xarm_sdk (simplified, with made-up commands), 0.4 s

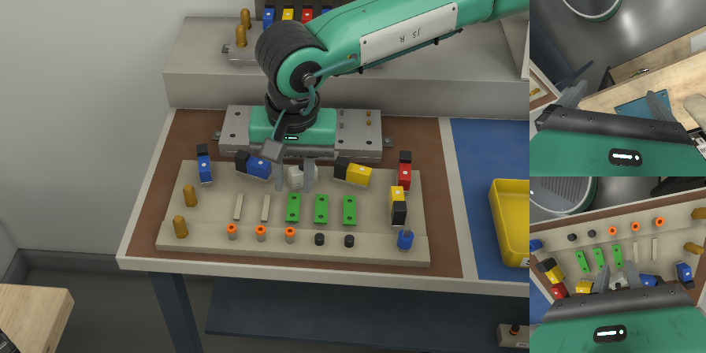R 579 -163 60, 0 0 -100, 82 58 0, 30. L 497 316 220, 0 0 -100, 0 100 0, 110. Base. Camera 226 255 636, 49 -50 -72, -75 -66 -5
right.set_servo_cartesian([578.8, -162.9, 59.6, 179.8, -0.1, 125.3])
right.set_gripper_position(230)
left.set_servo_cartesian([497.1, 316.0, 219.7, -179.9, -0.1, -180.0])
left.set_gripper_position(850)
base.move(0.0, 0.0, 0.0)

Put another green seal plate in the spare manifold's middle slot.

right.set_servo_cartesian([578.8, -162.4, 56.3, 179.9, -0.1, 125.5])
left.set_servo_cartesian([497.1, 315.9, 219.9, -180.0, -0.1, -180.0])
